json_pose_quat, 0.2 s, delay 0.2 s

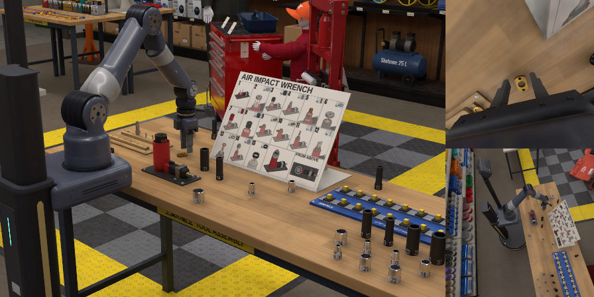R 532 56 31, -1 0 -100, -32 -95 0, 44. Base. Camera -1050 -1661 833, 68 66 -33, 70 -72 0
{"arm": {"position": [0.532, 0.056, 0.031], "rotation": [0.001, 0.987, -0.163, -0.002], "gripper": 0.044}, "base": [0.000, 0.000, 0.000]}

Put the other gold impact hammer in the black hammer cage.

{"arm": {"position": [0.532, 0.057, 0.020]}}
